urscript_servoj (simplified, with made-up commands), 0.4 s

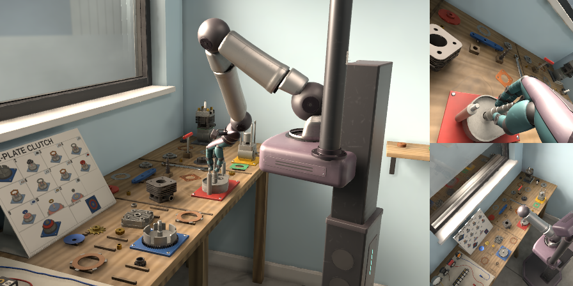R joints -21 58 -39 126 -29 -41 50, 470 -95 96, 3 -2 -100, 98 -22 3, 10, tips 15 34 124, 21 59 125, 4 60 125, -12 54 122, -28 56 110. Torso joints 814. Base. Camera -424 1196 618, 55 -79 -26, -82 -57 1
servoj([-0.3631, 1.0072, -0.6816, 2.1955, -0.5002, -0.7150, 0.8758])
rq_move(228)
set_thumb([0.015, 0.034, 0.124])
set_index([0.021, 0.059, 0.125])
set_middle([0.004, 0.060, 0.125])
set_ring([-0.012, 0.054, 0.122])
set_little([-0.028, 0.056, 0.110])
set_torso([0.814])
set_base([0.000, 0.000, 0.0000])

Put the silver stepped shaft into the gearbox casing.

servoj([-0.3718, 1.0484, -0.6756, 2.1886, -0.4509, -0.7406, 0.8587])
rq_move(255)
set_thumb([0.016, 0.045, 0.121])
set_index([0.021, 0.053, 0.123])
set_middle([0.004, 0.056, 0.124])
